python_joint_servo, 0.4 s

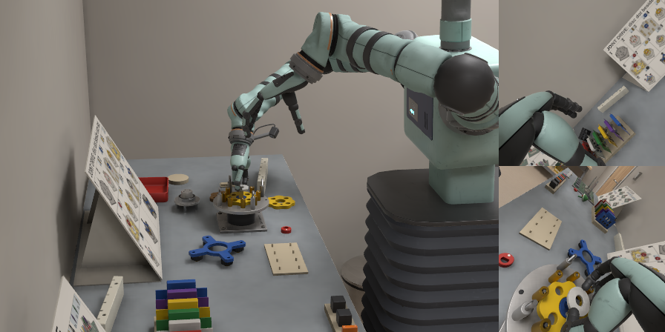R joints 50 72 -67 98 120 -47 -35, 447 -255 95, -3 1 -100, 37 93 0, 19, tips 14 17 91, 14 59 92, 6 38 52. L joints 100 88 -70 126 110 -91 91, 437 239 404, 0 0 -100, -100 0 0, 81, tips 13 10 103, 18 -89 104, 3 -90 105. Torso joints 306. Base. Camera 646 1688 859, -11 -94 -34, -99 11 0
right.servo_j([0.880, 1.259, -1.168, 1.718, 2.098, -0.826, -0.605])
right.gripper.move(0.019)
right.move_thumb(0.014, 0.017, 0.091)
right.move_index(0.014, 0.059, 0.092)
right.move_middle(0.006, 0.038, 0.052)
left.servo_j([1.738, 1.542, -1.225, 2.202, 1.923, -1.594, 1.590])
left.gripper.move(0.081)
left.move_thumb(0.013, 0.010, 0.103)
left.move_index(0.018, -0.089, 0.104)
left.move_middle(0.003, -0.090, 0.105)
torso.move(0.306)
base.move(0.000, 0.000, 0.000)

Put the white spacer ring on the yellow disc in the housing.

right.servo_j([0.846, 1.236, -1.167, 1.701, 2.053, -0.780, -0.638])
right.gripper.move(0.004)
right.move_thumb(0.015, 0.028, 0.088)
right.move_index(0.016, 0.048, 0.088)
